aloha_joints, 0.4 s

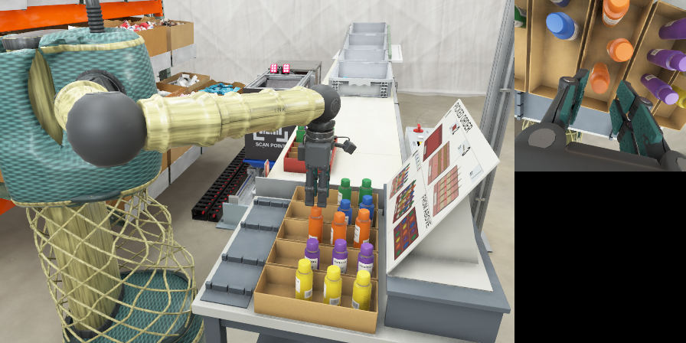R joints 114 66 64 113 -83 -83 59, 664 -379 163, 0 0 -100, -27 -96 0, 42. Torso joints 570. Base. Camera 522 -1269 631, -1 91 -41, 100 0 -2
[1.990, 1.159, 1.125, 1.970, -1.440, -1.452, 1.038, 0.37, 0.570, 0.000, 0.000, 0.000]

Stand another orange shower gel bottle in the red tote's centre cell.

[1.986, 1.158, 1.120, 1.973, -1.445, -1.443, 1.040, 0.37, 0.570, 0.000, 0.000, 0.000]
